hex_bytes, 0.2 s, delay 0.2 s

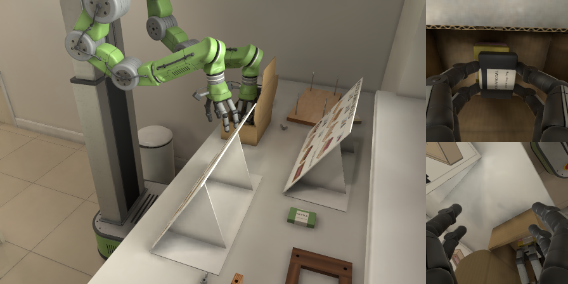R 35 595 1088, 16 99 -6, -49 13 86, 98, tips 19 -57 147, 18 57 146, -18 57 146, -18 -57 147. L 140 669 1262, 0 100 0, 39 0 92, 45, tips 18 31 146, 18 -30 146, -18 -30 146, -18 31 146. Base. Camera 723, 0 53 85, 100 0 0

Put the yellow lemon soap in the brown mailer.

7D97FF7F283D7F468937F8008008008008008008008008008008008008028027F9800800800A0680085A81380076282880075C8288008A7828800800800
